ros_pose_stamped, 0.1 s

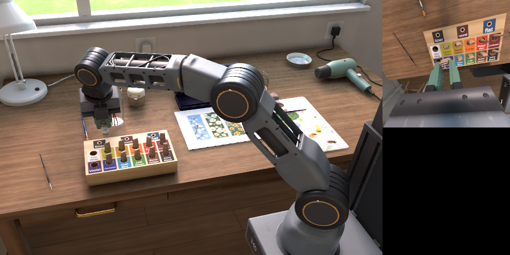R 515 -364 176, -2 -23 -97, -100 2 1, 15. Base. Camera 525 496 794, -23 -76 -61, -96 27 3
pose: {position: {x: 0.5153, y: -0.3639, z: 0.1758}, orientation: {x: 0.695, y: -0.709, z: 0.077, w: 0.089}}
gripper: {position: 0.0152}
base: {forward: 0.0000, left: 0.0000, turn_left: 0.000}

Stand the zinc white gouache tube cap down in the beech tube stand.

pose: {position: {x: 0.5483, y: -0.3667, z: 0.1398}, orientation: {x: 0.680, y: -0.695, z: 0.159, w: 0.170}}
gripper: {position: 0.0000}
